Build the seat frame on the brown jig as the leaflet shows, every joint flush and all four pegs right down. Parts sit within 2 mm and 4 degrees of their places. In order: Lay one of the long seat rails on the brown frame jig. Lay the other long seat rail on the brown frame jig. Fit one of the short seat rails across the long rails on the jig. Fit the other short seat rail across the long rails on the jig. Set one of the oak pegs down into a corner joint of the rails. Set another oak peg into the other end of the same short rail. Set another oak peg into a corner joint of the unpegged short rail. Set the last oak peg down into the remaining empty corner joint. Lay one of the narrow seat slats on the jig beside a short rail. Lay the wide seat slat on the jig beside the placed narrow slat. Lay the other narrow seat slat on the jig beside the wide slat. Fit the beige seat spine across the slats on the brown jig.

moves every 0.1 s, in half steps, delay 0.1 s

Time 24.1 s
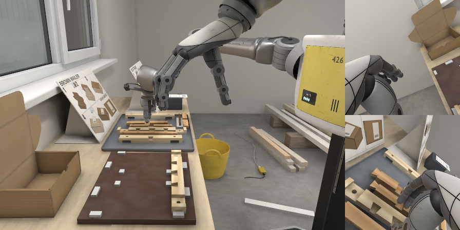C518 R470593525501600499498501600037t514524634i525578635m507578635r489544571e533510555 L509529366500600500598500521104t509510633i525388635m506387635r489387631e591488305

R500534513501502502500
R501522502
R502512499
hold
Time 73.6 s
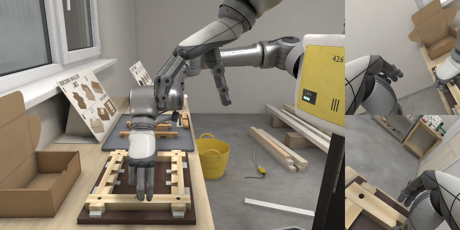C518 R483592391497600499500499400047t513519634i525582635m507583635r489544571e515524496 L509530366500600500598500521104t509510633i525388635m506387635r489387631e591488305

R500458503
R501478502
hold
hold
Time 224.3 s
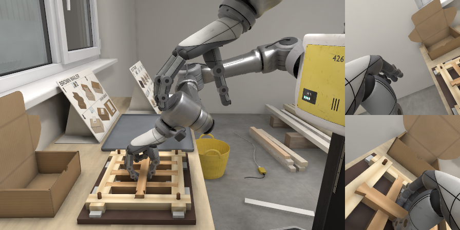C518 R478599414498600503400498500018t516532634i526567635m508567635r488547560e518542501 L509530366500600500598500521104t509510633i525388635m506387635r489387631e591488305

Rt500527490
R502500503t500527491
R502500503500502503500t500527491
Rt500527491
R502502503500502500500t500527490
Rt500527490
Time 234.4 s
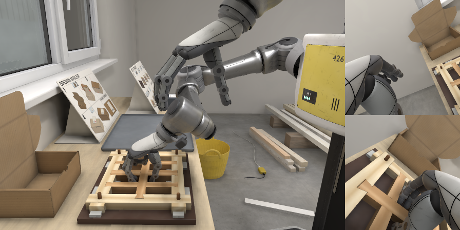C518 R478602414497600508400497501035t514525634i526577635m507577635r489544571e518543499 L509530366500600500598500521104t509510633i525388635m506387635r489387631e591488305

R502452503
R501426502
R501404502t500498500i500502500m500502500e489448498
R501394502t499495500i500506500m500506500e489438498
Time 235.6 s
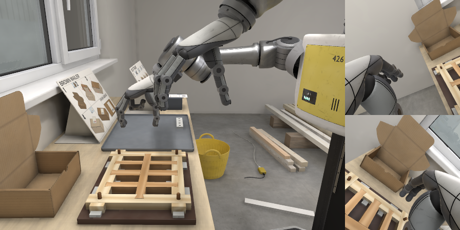C518 R474564432497600507400497501078t511503634i526599635m507598635r489544571e517523517 L509530366500600500598500521104t509510633i525388635m506387635r489387631e591488305

hold
hold
hold
hold
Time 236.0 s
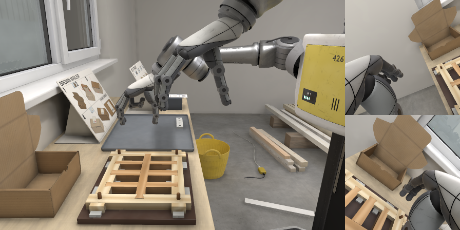C518 R474564434497600508400497501079t511503634i526599635m507598635r489544571e517522518 L509530366500600500598500521104t509510633i525388635m506387635r489387631e591488305

hold
hold
hold
hold
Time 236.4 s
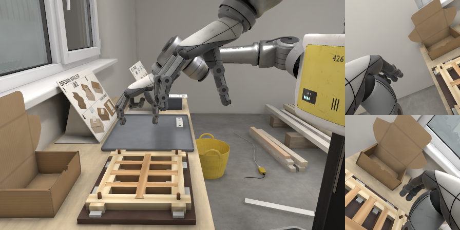C518 R474564434497600508400497501079t511503634i526599635m507598635r489544571e517522518 L509530366500600500598500521104t509510633i525388635m506387635r489387631e591488305

hold
hold
hold
hold
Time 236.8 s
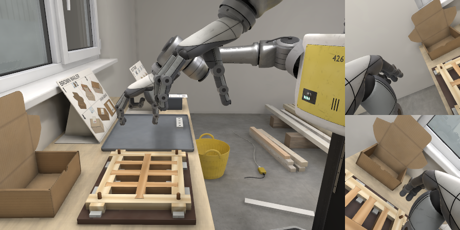C518 R474564434497600508400497501079t511503634i526599635m507598635r489544571e517522518 L509530366500600500598500521104t509510633i525388635m506387635r489387631e591488305

done
